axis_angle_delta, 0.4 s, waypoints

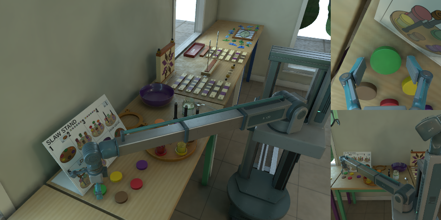R 794 -695 14, 0 0 -100, -81 -59 0, 77. Base. Camera 1331 -120 971, -74 -35 -58, -43 91 0

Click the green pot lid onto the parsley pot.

position: 0.0 0.0 0.0; gripper: 4.7
base: 0.0 0.0 0.0
